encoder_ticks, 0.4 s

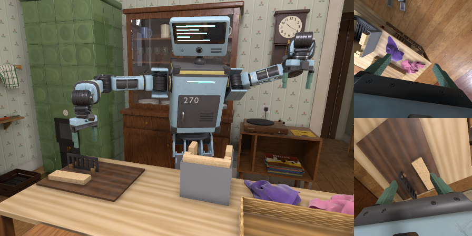R joints 103 81 -94 83 -89 83 -51, 417 -598 205, -1 0 -100, 79 -61 -1, 86. L joints 142 62 -99 93 109 -111 34, 437 397 476, 0 0 -100, 0 100 0, 110. Torso joints 479. Base. Camera 1394 -277 543, -97 10 -22, 10 99 2
3221,2974,976,2990,1032,2991,1467,86,3667,2751,919,3110,3287,783,2433,110,479,0,0,2048

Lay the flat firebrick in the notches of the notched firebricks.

3154,2936,944,2778,1083,2897,1118,86,3665,2751,918,3110,3287,783,2432,110,479,0,0,2048
